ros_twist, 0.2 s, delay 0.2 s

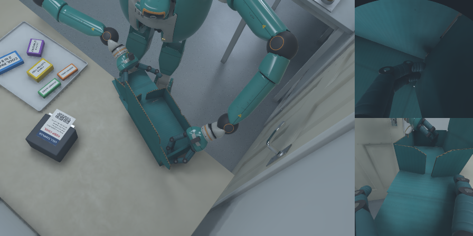R 368 74 866, 45 83 -34, 88 -47 5, 126, tips 0 -88 136, 12 82 144, -12 86 138. L 590 261 890, 53 -64 -56, 59 75 -30, 8, tips 0 35 149, 12 12 131, -12 7 135. Base. Camera 992 248 1963, -45 0 -89, -34 93 17

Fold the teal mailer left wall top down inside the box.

right_twist: {linear: {x: 0.000, y: 0.000, z: 0.000}, angular: {x: 0.00, y: 0.00, z: 0.00}}
right_gripper: {position: 0.126}
right_thumb: {thumb_x: 0.000, thumb_y: 0.000, thumb_z: 0.000}
right_index: {index_x: 0.000, index_y: 0.000, index_z: 0.000}
right_middle: {middle_x: 0.000, middle_y: 0.000, middle_z: 0.000}
left_twist: {linear: {x: 0.000, y: 0.000, z: 0.000}, angular: {x: 0.00, y: 0.00, z: 0.00}}
left_gripper: {position: 0.000}
left_thumb: {thumb_x: 0.000, thumb_y: 0.000, thumb_z: 0.000}
left_index: {index_x: 0.000, index_y: 0.000, index_z: 0.000}
left_middle: {middle_x: 0.000, middle_y: 0.000, middle_z: 0.000}
cmd_vel: {linear: {x: 0.000, y: 0.000}, angular: {z: 0.00}}
